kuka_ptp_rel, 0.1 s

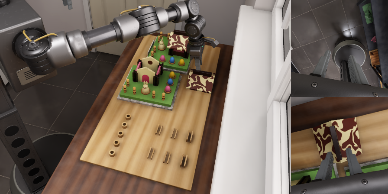R joints 99 17 -132 36 -69 25 -13, 714 -407 115, 12 -17 -98, -81 -59 0, 29. L joints 128 44 -118 132 -72 19 -2, 410 290 210, 0 0 -100, 7 -100 0, 40. Torso joints 747. Camera -116 -1094 1006, 41 55 -73, 80 -60 0

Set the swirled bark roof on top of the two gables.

R: PTP_REL {A1 -0.96, A2 -1.29, A3 -3.19, A4 -2.41, A5 1.34, A6 2.92, A7 0.24}
L: PTP_REL {A1 0.02, A2 -0.03, A3 0.02, A4 0.06, A5 0.01, A6 0.00, A7 0.09}
